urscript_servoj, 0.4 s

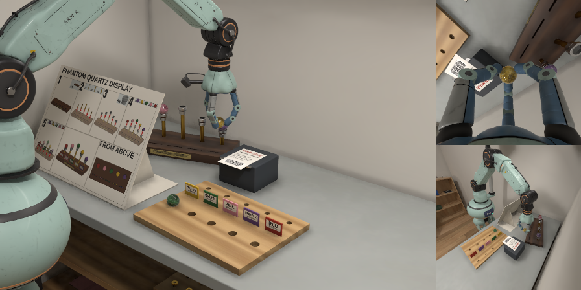R joints 7 43 78 1 52 -22, 579 -72 140, 0 0 -100, 97 26 0, 26, tips 0 -21 146, 18 10 146, -19 11 146. Torso joints 282. Base. Camera -584 -999 683, 72 58 -38, 63 -78 1
servoj([0.1190, 0.7542, 1.3583, 0.0151, 0.9032, -0.3898])
rq_move(208)
set_thumb([0.000, -0.021, 0.146])
set_index([0.018, 0.010, 0.146])
set_middle([-0.019, 0.011, 0.146])
set_torso([0.282])
set_base([0.000, 0.000, 0.0000])

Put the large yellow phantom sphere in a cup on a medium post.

servoj([-0.0179, 0.8503, 1.1176, -0.0042, 1.0375, -0.3069])
rq_move(235)
set_thumb([0.000, -0.010, 0.141])
set_index([0.003, 0.001, 0.138])
set_middle([-0.004, 0.002, 0.139])
